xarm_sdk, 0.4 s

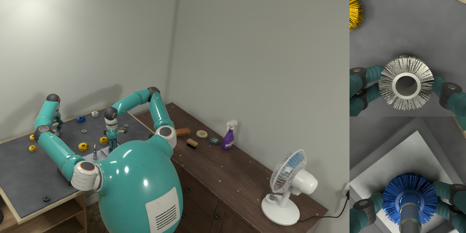R 319 -88 71, -5 -7 -100, -83 56 0, 51, tips 0 -34 145, 12 34 146, -12 34 146. L 658 102 47, 9 2 -100, 28 -96 0, 50, tips 0 33 145, 12 -33 146, -12 -34 147. Base. Camera -915 769 1323, 57 -61 -56, -67 -73 11
right.set_servo_cartesian([319.4, -88.1, 71.4, 179.9, -5.0, -123.9])
right.set_gripper_position(341)
right.move_thumb(0.0, -33.5, 145.4)
right.move_index(11.5, 33.9, 146.3)
right.move_middle(-11.5, 34.4, 146.1)
left.set_servo_cartesian([658.4, 101.7, 46.7, 179.8, -5.5, 16.5])
left.set_gripper_position(335)
left.move_thumb(0.0, 33.3, 145.4)
left.move_index(11.5, -33.1, 146.1)
left.move_middle(-11.5, -33.9, 146.6)
base.move(0.0, 0.0, 0.0)

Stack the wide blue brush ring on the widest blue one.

right.set_servo_cartesian([319.7, -88.3, 100.4, 180.1, -5.1, -124.0])
right.set_gripper_position(382)
right.move_thumb(0.0, -37.1, 145.5)
right.move_index(11.5, 38.0, 146.4)
right.move_middle(-11.5, 38.4, 146.2)
left.set_servo_cartesian([606.5, 104.4, 86.8, 179.3, -5.0, 34.6])
left.set_gripper_position(236)
left.move_thumb(0.0, 19.4, 142.4)
left.move_index(11.5, -23.6, 144.4)
left.move_middle(-11.5, -22.1, 144.6)
base.move(0.0, 0.2, 0.0)
